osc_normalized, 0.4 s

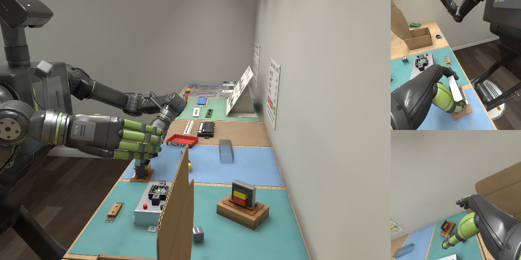R 476 -307 335, 43 80 -41, 90 -42 11, 96, tips 15 -12 123, 21 106 124, 4 106 125, -13 107 122, -28 104 102. L 344 131 105, -52 1 -86, 3 100 -1, 62, tips 15 -7 124, 24 -82 125, 6 -87 125, -10 -43 56, -22 -42 51. Base. Camera 666 -892 551, -11 94 -33, 99 11 0

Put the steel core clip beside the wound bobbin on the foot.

[0.000, 0.000, 0.000, 0.000, 0.000, 0.000, -1.00, 0.000, 0.000, 0.000, 0.000, 0.000, 0.000, 0.000, 0.000, 0.000, 0.000, 0.000, 0.000, 0.000, 0.000, 0.000, -0.003, 0.000, -0.060, 0.000, 0.000, 0.000, 0.02, 0.000, 0.000, 0.000, 0.000, 0.000, 0.000, 0.000, 0.000, 0.000, 0.000, 0.000, 0.000, 0.000, 0.000, 0.000, 0.000, 0.000, 0.000]
